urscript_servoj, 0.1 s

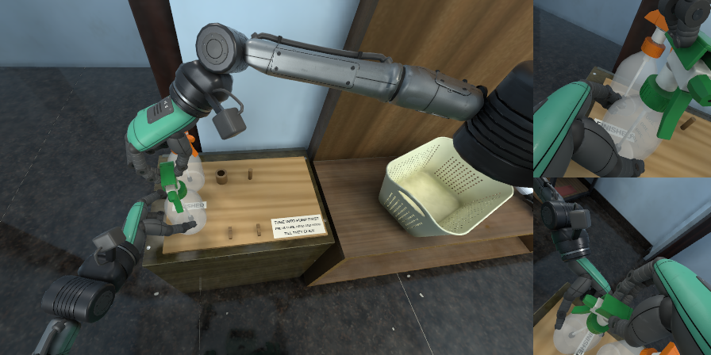R joints 116 23 -90 89 113 -56 -43, 554 92 649, -3 7 -100, -17 98 7, 17, tips 15 31 124, 23 63 125, 7 63 125, -10 43 56, -22 42 51. L joints 7 17 -11 121 16 -30 65, 552 97 509, 39 -76 -53, -89 -46 2, 69, tips 15 -5 124, 23 -90 126, 7 -89 125, -10 -43 55, -22 -42 51. Torso joints 8. Base. Head -10 25. Camera 306 -16 976, 55 -16 -82, -15 -98 9
servoj([2.0162, 0.4070, -1.5685, 1.5565, 1.9649, -0.9688, -0.7437]) # right
rq_move(209) # right
set_thumb([0.015, 0.031, 0.124]) # right
set_index([0.023, 0.063, 0.125]) # right
set_middle([0.007, 0.063, 0.125]) # right
set_ring([-0.010, 0.043, 0.056]) # right
set_little([-0.022, 0.042, 0.051]) # right
servoj([0.1222, 0.2950, -0.1975, 2.1203, 0.2757, -0.5280, 1.1265]) # left
rq_move(71) # left
set_thumb([0.015, -0.005, 0.124]) # left
set_index([0.023, -0.090, 0.126]) # left
set_middle([0.007, -0.089, 0.125]) # left
set_ring([-0.010, -0.043, 0.055]) # left
set_little([-0.022, -0.042, 0.051]) # left
set_torso([0.008])
set_base([0.000, 0.000, 0.0000])
set_head([-0.1738, 0.4378])

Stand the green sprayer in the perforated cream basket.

servoj([2.0465, 0.3778, -1.5966, 1.5467, 1.9286, -0.9935, -0.7009]) # right
rq_move(248) # right
set_thumb([0.017, 0.055, 0.115]) # right
set_index([0.022, 0.051, 0.121]) # right
set_middle([0.006, 0.052, 0.120]) # right
set_little([-0.021, 0.041, 0.052]) # right
servoj([0.1228, 0.2944, -0.1978, 2.1204, 0.2753, -0.5291, 1.1264]) # left
rq_move(110) # left
set_thumb([0.015, -0.026, 0.123]) # left
set_index([0.022, -0.080, 0.126]) # left
set_middle([0.007, -0.079, 0.124]) # left
set_ring([-0.010, -0.044, 0.055]) # left
set_little([-0.021, -0.042, 0.051]) # left
set_base([0.000, 0.000, 0.0001])
